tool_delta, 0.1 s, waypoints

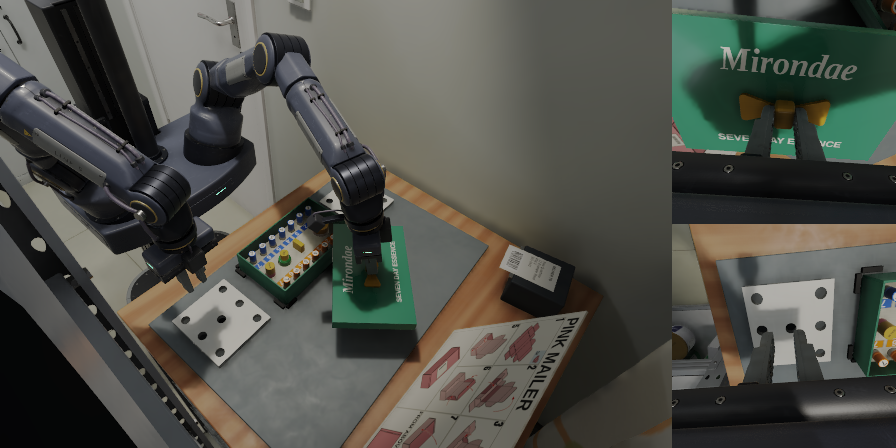R -243 648 429, 0 100 0, 64 0 77, 19. L 93 658 486, 20 98 -1, 0 1 100, 19. Base. Camera 784, 2 75 67, 100 -3 0

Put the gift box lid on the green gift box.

R500501499500499500500 L520515496493500465497 B500500500
